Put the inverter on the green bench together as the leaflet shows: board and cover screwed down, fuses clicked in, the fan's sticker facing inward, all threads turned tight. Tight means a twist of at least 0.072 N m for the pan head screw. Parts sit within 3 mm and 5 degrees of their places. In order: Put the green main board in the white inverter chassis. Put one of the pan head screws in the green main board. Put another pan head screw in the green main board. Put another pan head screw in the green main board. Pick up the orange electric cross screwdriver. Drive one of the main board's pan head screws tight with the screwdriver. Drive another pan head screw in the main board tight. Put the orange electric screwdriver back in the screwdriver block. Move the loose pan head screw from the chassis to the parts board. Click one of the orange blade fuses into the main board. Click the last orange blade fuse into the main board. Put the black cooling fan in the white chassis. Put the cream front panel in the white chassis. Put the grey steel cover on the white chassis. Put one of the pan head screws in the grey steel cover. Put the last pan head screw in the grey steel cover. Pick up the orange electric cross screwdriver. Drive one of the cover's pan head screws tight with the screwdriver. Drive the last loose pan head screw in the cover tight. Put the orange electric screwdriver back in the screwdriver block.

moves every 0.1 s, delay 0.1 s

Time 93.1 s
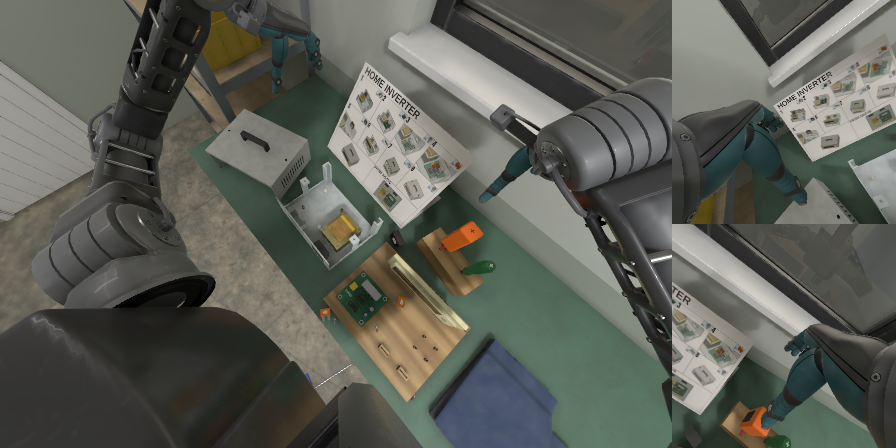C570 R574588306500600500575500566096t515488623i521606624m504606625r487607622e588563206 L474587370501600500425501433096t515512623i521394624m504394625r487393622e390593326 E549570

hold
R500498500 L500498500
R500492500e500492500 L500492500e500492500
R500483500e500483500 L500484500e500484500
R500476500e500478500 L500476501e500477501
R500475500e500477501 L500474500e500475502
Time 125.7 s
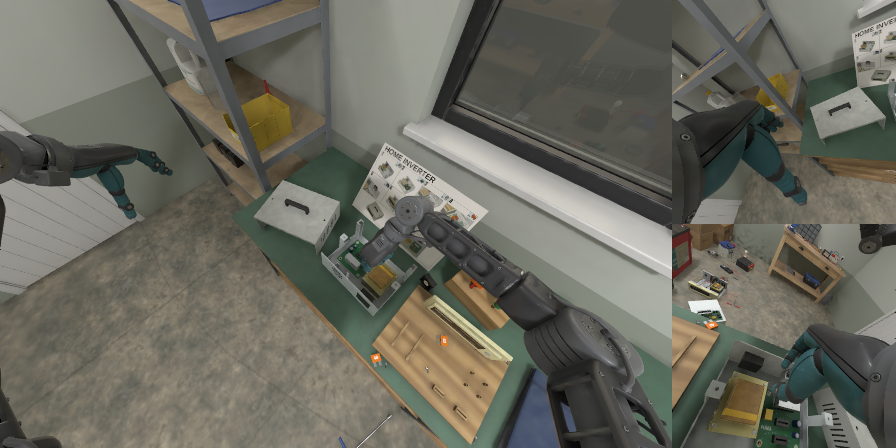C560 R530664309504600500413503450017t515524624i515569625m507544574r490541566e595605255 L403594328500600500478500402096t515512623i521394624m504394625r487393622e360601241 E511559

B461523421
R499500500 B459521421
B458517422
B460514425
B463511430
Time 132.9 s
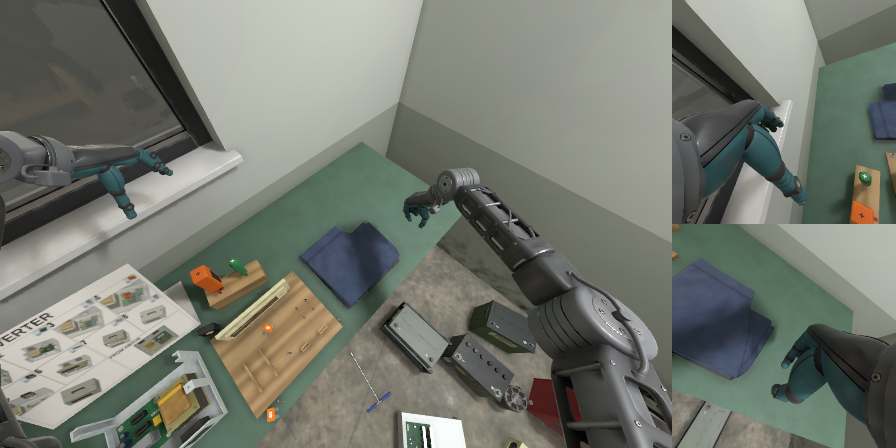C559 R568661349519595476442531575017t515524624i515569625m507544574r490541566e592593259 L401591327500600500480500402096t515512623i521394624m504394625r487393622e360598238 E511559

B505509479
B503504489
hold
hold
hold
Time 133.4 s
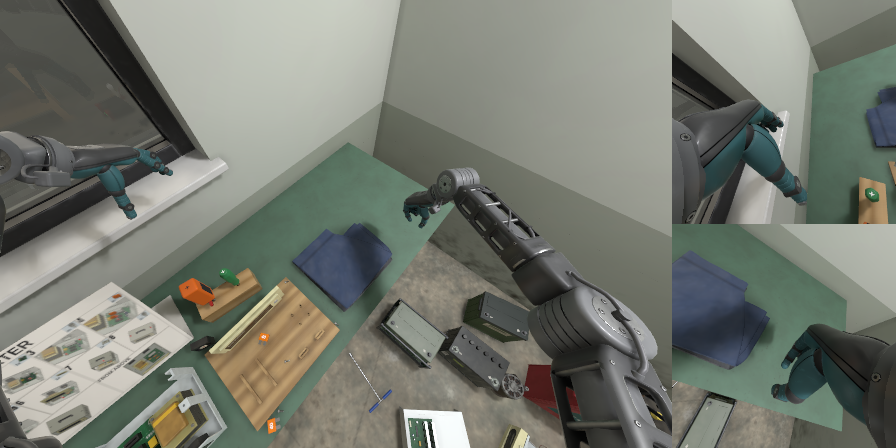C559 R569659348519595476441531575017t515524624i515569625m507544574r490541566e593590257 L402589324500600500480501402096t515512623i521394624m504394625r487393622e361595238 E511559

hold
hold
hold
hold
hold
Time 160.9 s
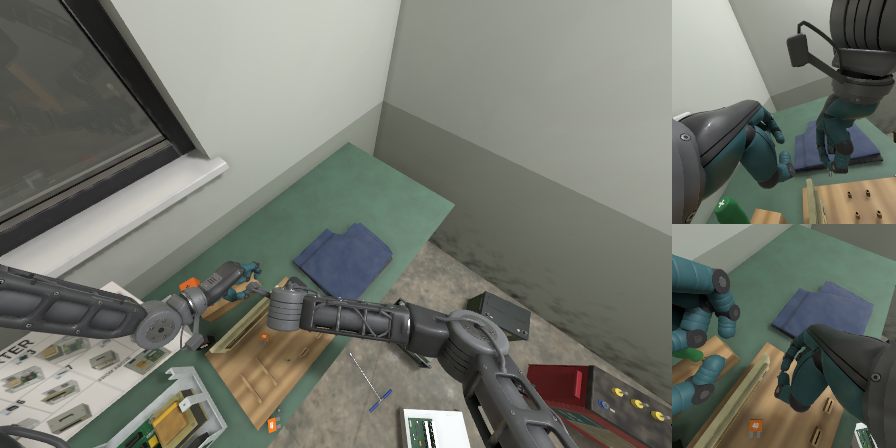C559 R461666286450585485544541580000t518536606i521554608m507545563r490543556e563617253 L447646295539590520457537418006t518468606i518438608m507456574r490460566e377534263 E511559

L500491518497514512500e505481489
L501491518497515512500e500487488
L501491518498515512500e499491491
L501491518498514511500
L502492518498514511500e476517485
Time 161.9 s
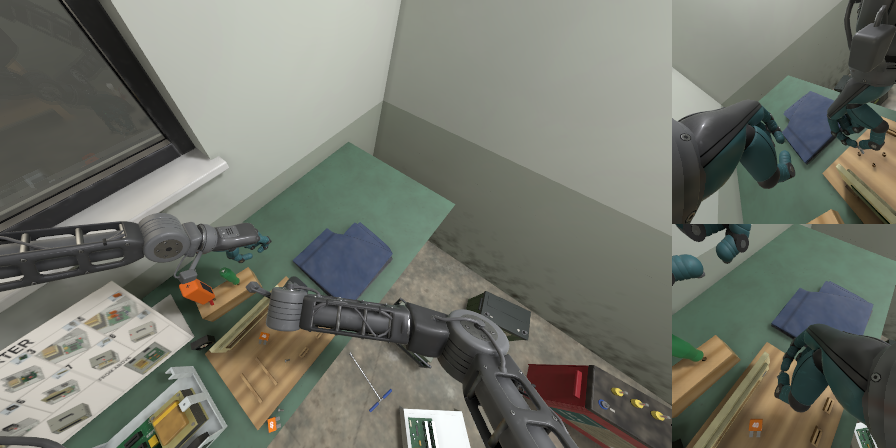C559 R461665286450585485544541580000t518536606i521554608m507545563r490543556e563617253 L446638311506600502416506446006t518468606i518438608m507456574r490460566e363545249 E511559

L500496508499507506500
hold
L501499501
L500500500499500500500
hold
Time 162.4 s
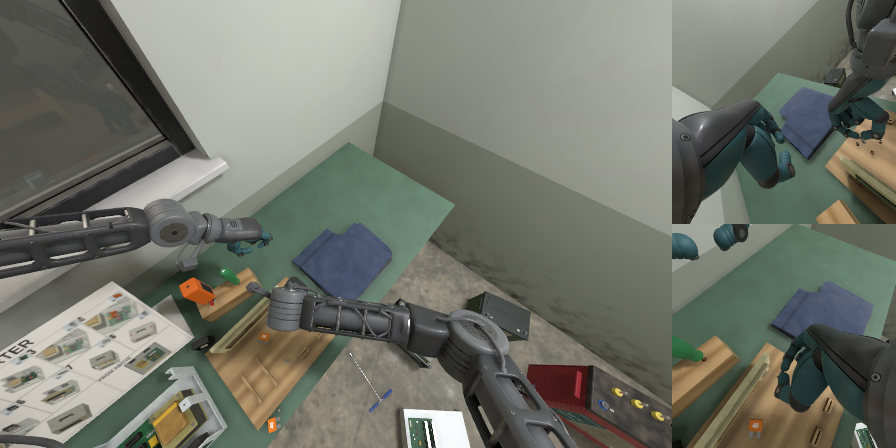C559 R461666286450585485544541580000t518536606i521554608m507545563r490543556e563617253 L446637314499600500412500453006t518468606i518438608m507456574r490460566e364546252 E511559

L500500500500500500500
hold
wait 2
B500500503
B500500509
B499500515
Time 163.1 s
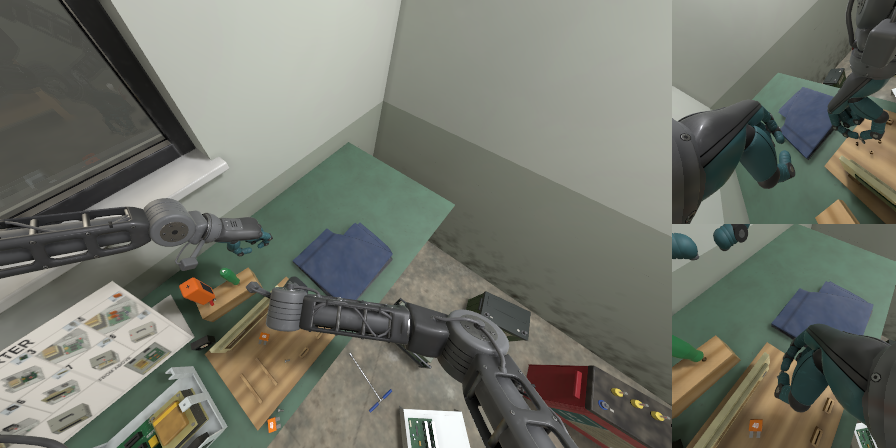C559 R460666286450585485544541580000t518536606i521554608m507545563r490543556e563617253 L446637313499600500412499453006t518468606i518438608m507456574r490460566e364546252 E511559

B499499521
B500499526
L501500501 B500499532
B499499537
B499499543
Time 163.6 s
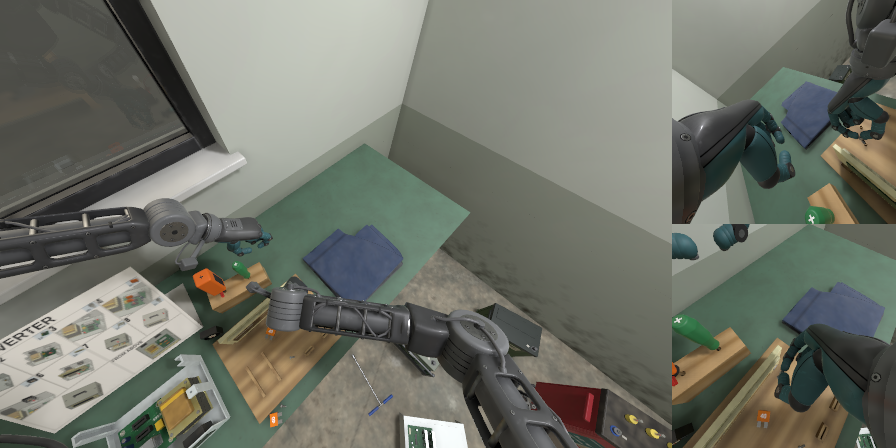C559 R456671288450585484544540580000t518536606i521554608m507545563r490543556e558622256 L441642316500600500412500452006t518468606i518438608m507456574r490460566e360551253 E511559

Rt502506497 B499498548
B499498553
B498498557
B498498562
B498498566
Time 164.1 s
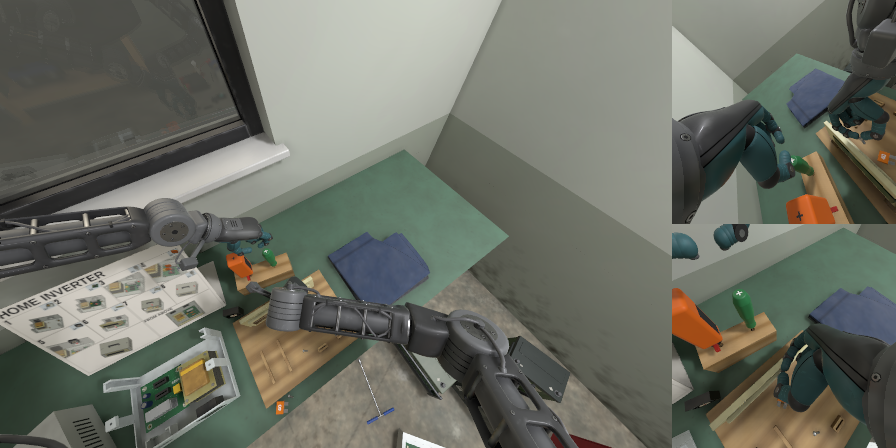C559 R457667289450585484543540581000t519535606i521554608m507545563r490543556e560618258 L442638316500600500413500451006t518468606i518438608m507456574r490460566e361547252 E511559

B497498570
B497498573
B497498576
B497498579
B496498582
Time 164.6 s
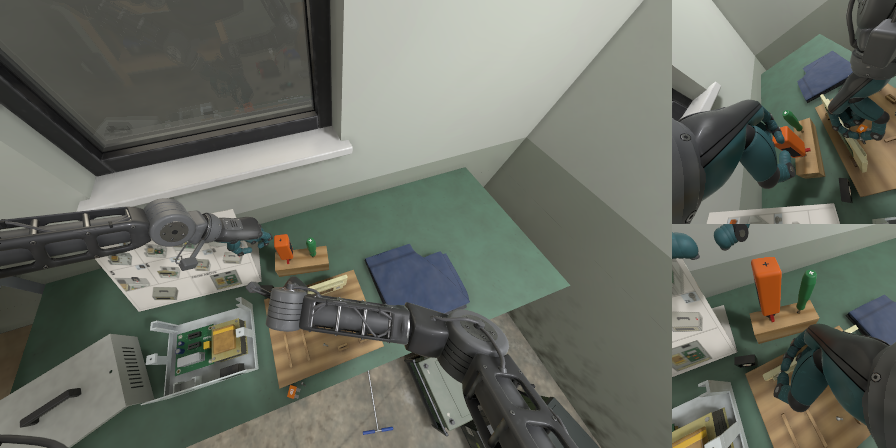C558 R458670289450585484543541581000t519535606i521554608m507545563r490543556e560621257 L443641316500600500412500452006t518468606i518438608m507456574r490460566e362550253 E511559

B495498584
B495498585
B496498586
B496499587
B495499587
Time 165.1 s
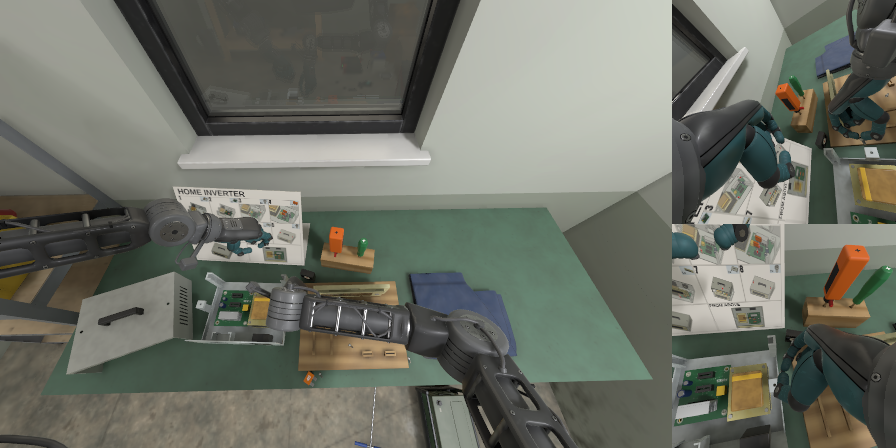C559 R458667285451585483541541582000t519535606i521554608m507545563r490543556e561618257 L442638312500600500414500449006t518468606i518438608m507456574r490460566e363547247 E511559

B494499587
B495500587
B495500587
B495500585
B495501583
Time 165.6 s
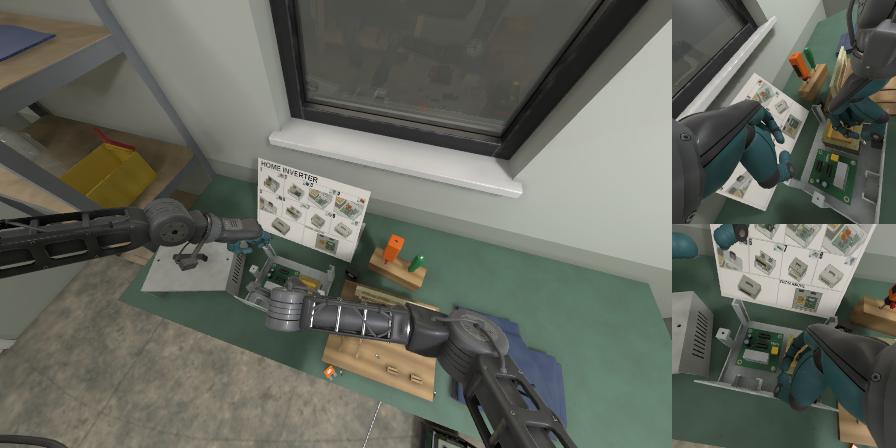C558 R456666290450585484543540581000t519535606i521554608m507545563r490543556e559617259 L441637318500600500413500451006t518468606i518438608m507456574r490460566e361547254 E511559

B496501581
B496501580
B496501577
B497501573
B497502570
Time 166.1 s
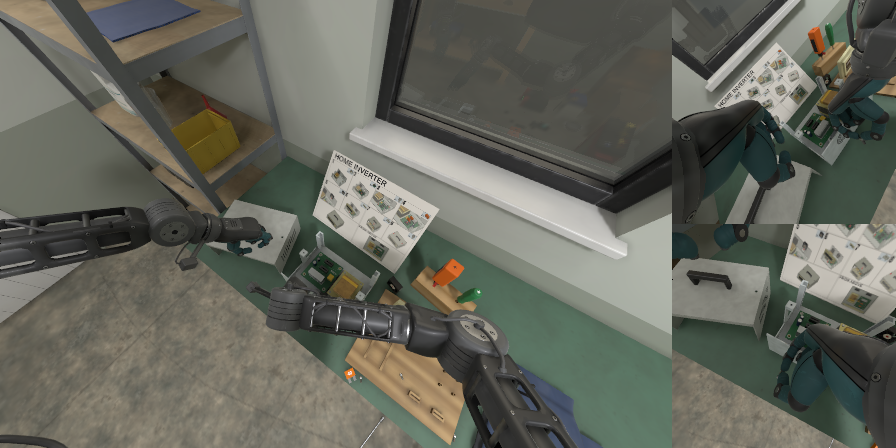C559 R457666287450585483542540581000t519535606i521554608m507545563r490543556e560618257 L442638314500600500413500450006t518468606i518438608m507456574r490460566e362547249 E511559

B497502566
B497501562
B498501558
B499502553
B499501548
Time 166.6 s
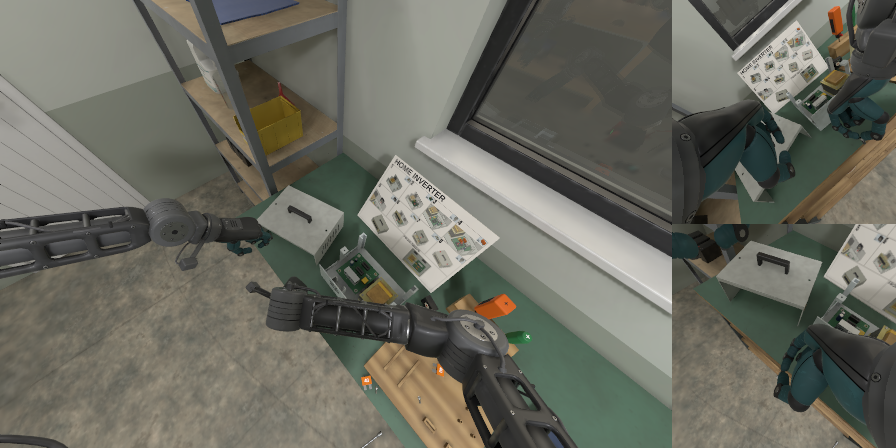C559 R458669284450585483542541581000t519535606i521554608m507545563r490543556e561620254 L443640311500600500413500451006t518468606i518438608m507456574r490460566e363549248 E511559

B498501543
B499501538
B499501532
B499500526
B500501521
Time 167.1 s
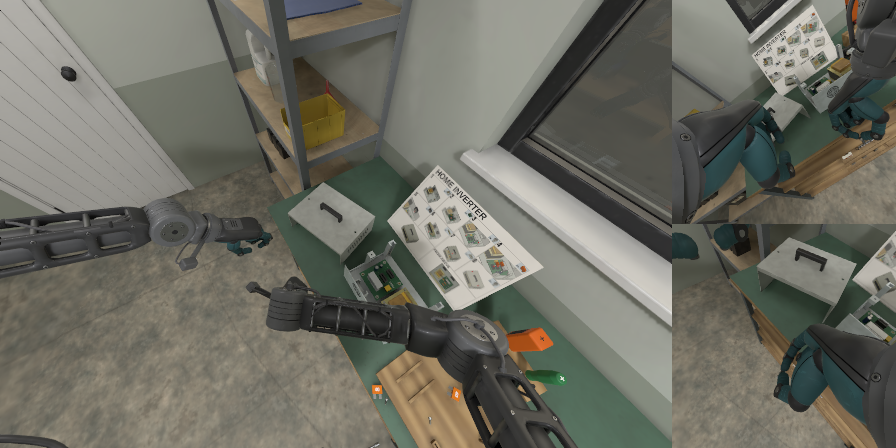C559 R460665284450585484543540581000t519535606i521554608m507545563r490543556e563616252 L445636311499600500412500452006t518468606i518438608m507456574r490460566e365545248 E511559

B500501515
B500500509
hold
hold
hold
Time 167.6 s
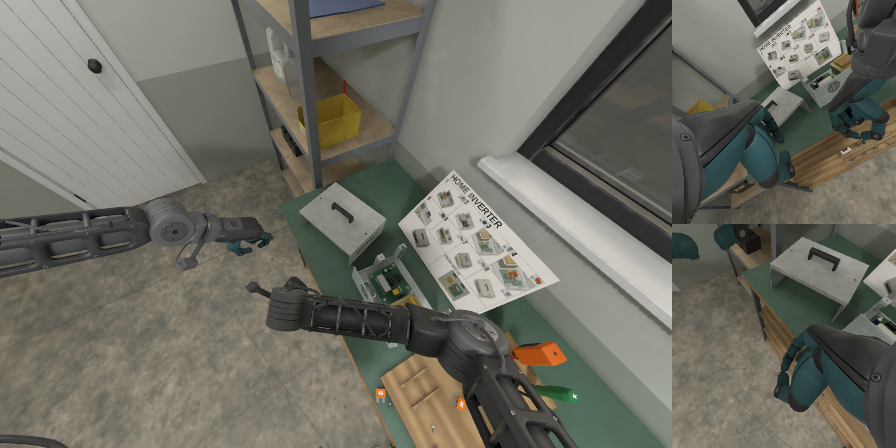C559 R460668286450585484543541580000t519535606i521554608m507545563r490543556e562619254 L445639313499600500412499452006t518468606i518438608m507456574r490460566e364548251 E511559

hold
hold
hold
R504500502501496500500 L498489491
R508500503502491500500 L497481482
